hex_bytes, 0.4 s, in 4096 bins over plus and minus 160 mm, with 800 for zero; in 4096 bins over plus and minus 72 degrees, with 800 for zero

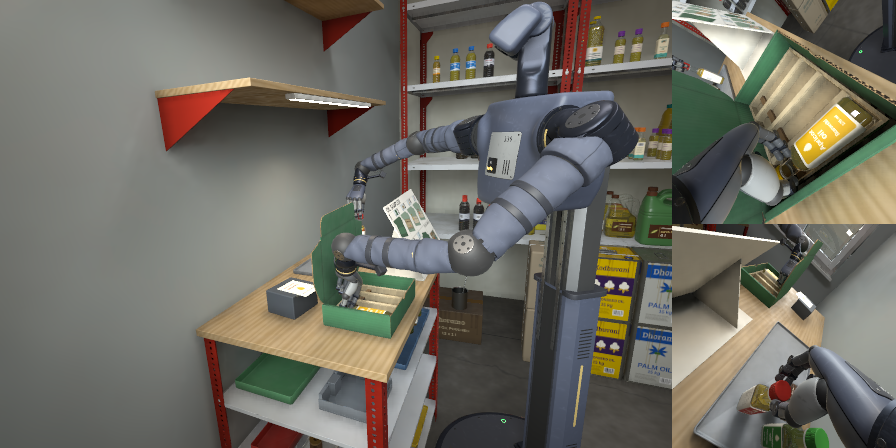R 88 365 1575, 0 100 1, -38 1 -93, 24, tips 15 25 125, 24 65 126, 6 65 126, -10 40 66, -21 40 59. L 2 494 952, -32 94 -7, -41 -20 -89, 29, tips 15 -24 124, 23 -66 124, 7 -70 125, -10 -40 62, -22 -40 56. Base. Camera 536, -1 25 97, 100 5 0

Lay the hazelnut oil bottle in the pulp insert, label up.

800800800800800800EBF8188E17B67E87AD7DE7F47AD7D38018017DA7FD7FF7D880480277D800800800A348007F37FE8067D08087F37FE7FE80180180F7FE802811800800800
